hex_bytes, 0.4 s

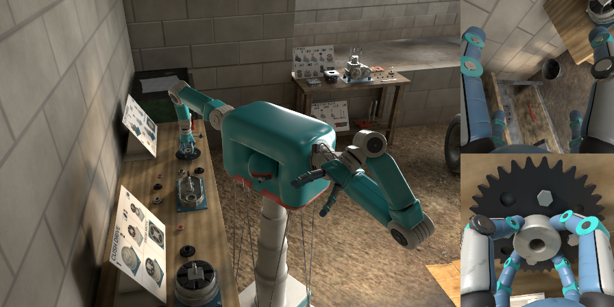R -291 1115 1851, -2 100 0, -76 -1 -65, 41, tips 0 -27 122, 27 0 122, 0 27 122, -27 0 122. L 192 622 767, -74 61 -29, -27 13 95, 126, tips 0 73 123, 73 0 123, 0 -73 123, -73 0 123. Base. Camera 1161, -2 52 85, 100 3 0

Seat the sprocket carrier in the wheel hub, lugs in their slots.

8298566A07F77E57FACB8800800800800800800800800800800800800800800800800800800000800800800800800800800800800800800800800800800
